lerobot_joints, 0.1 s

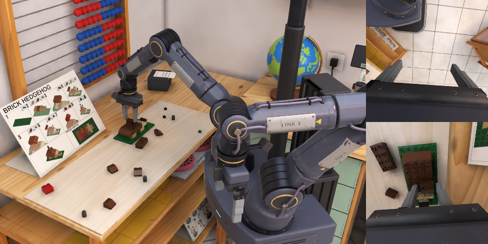R joints 39 42 -29 72 11 53 70, 346 -647 79, 0 0 -100, 72 -69 0, 40. L joints -14 -22 -5 121 -22 85 13, 242 269 338, 0 0 -100, 0 100 0, 110. Torso joints 535. Base. Camera 564 1016 1021, -23 -83 -50, -97 26 1
{"right_j1.pos": 39.2, "right_j2.pos": 42.1, "right_j3.pos": -28.9, "right_j4.pos": 71.6, "right_j5.pos": 10.6, "right_j6.pos": 52.5, "right_j7.pos": 70.0, "right_grip.pos": 37, "left_j1.pos": -14.1, "left_j2.pos": -22.0, "left_j3.pos": -4.7, "left_j4.pos": 121.1, "left_j5.pos": -21.6, "left_j6.pos": 84.8, "left_j7.pos": 12.6, "left_grip.pos": 100, "t1.pos": 534.6, "forward.pos": 0.0, "left.pos": 0.0, "turn_left.pos": 0.0}

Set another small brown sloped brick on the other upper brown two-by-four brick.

{"right_j1.pos": 38.7, "right_j2.pos": 39.3, "right_j3.pos": -29.0, "right_j4.pos": 72.9, "right_j5.pos": 9.3, "right_j6.pos": 53.9, "right_j7.pos": 67.5, "right_grip.pos": 37, "left_j1.pos": -14.1, "left_j2.pos": -22.0, "left_j3.pos": -4.7, "left_j4.pos": 121.2, "left_j5.pos": -21.6, "left_j6.pos": 84.8, "left_j7.pos": 12.6, "left_grip.pos": 100, "t1.pos": 534.7, "forward.pos": 0.0, "left.pos": 0.0, "turn_left.pos": 0.0}
